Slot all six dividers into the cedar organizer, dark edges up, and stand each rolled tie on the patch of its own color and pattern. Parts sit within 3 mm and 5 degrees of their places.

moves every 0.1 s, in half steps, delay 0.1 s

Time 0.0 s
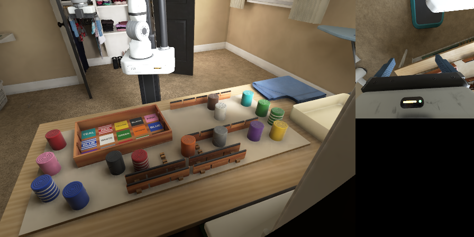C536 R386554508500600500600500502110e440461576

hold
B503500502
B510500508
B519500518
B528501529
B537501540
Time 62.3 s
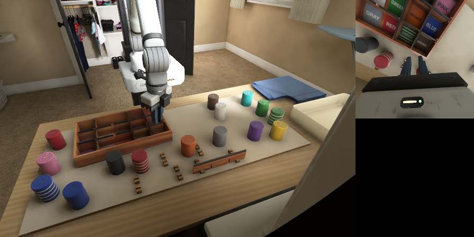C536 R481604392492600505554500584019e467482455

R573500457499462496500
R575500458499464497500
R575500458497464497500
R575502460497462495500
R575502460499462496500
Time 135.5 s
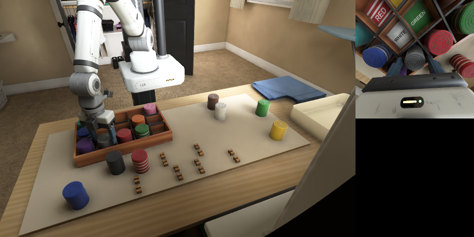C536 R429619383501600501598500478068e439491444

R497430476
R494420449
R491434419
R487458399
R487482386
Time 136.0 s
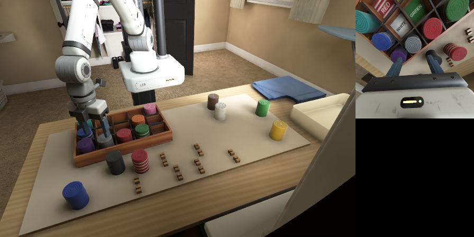C536 R428603374501600500598500478068e440488447

R486494384
R486504384
R485514386
R487532392
R489546406
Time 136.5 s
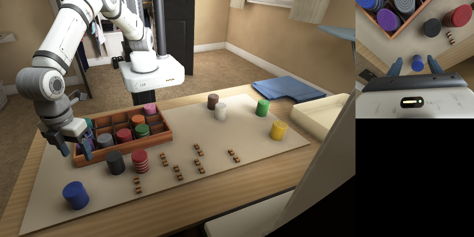C536 R424601345501600501598500478068e438509430

R492554436
R494550466
R497530489
hold
hold
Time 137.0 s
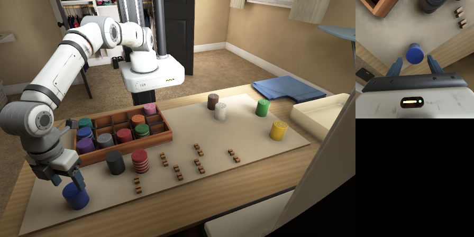C536 R422612331501600501598500478068e436532420

hold
hold
R500514500
R500528500
R500536500
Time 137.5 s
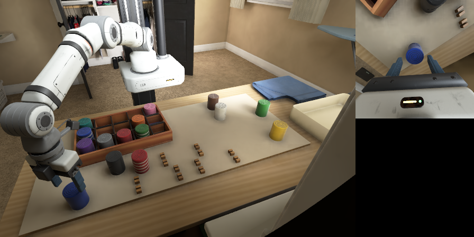C536 R422613331501600500598499478068e436532420

R500528500
R499520502
R499512502500500500478
R500506500
hold
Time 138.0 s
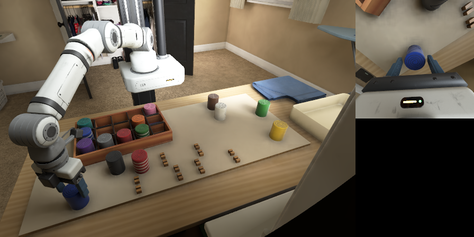C536 R422620331501600501598500478068e436535419

R500500500
hold
hold
R500500500
R500500500500500500492
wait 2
R500478500
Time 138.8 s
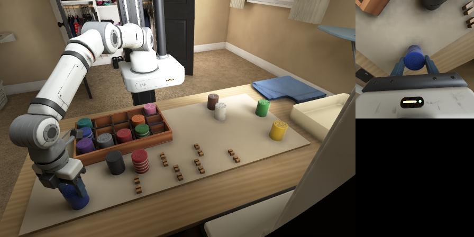C536 R422620331501600501598500478053e436536419

R501452503
R508422515
R515408530
R529410552
R539424572
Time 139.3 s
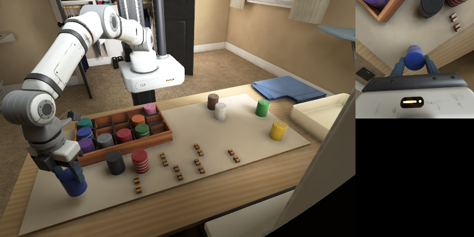C536 R424605335501600500598499478053e437525422

R549444588
R551458593
R552472597
R553480600
R555486601
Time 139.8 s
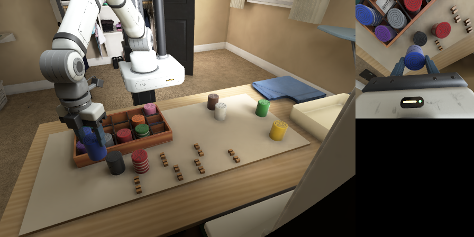C536 R437593357500600500598500478053e444496439

R555492601
R555496601
R555498601
R555498601
R555500601
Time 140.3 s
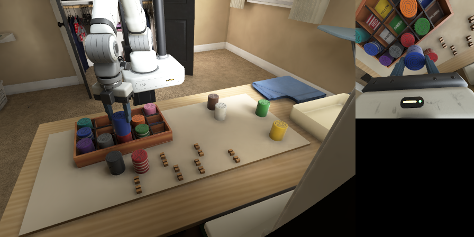C536 R451592382500600500598500478053e450480456

R555500601
R555500601
R553506600
R552516597
R546538585
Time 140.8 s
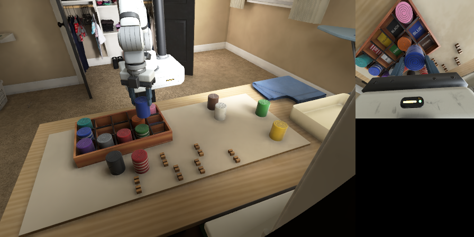C536 R465593408500600500598500478053e456470473

R537562567
R521588539
R508598515
R501588503
R500566500
